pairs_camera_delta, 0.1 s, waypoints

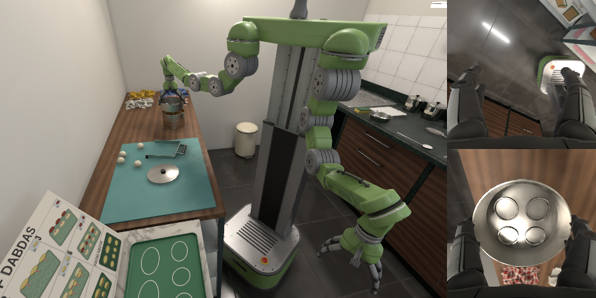R -349 -317 1465, -3 84 54, -98 10 -20, 126, tips 19 -83 143, 18 83 141, -18 83 141, -18 -82 142. L 364 347 636, -3 84 54, -73 -39 56, 126, tips 18 74 147, 18 -74 147, -18 -74 147, -18 74 147. Base. Camera 708, 3 -84 -54

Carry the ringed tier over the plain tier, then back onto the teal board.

R: position x=+1 y=+12 z=+6 rotation rx=-2.7 ry=+0.5 rz=+0.0 thumb thumb_x=+0 thumb_y=+8 thumb_z=+4 index index_x=+0 index_y=-14 index_z=+6 middle middle_x=+0 middle_y=-13 middle_z=+6 ring ring_x=+0 ring_y=+14 ring_z=+6 | L: position x=+0 y=+0 z=+0 rotation rx=+0.1 ry=+0.0 rz=+0.1 | base forward=+1 left=+0 turn_left=+0.0
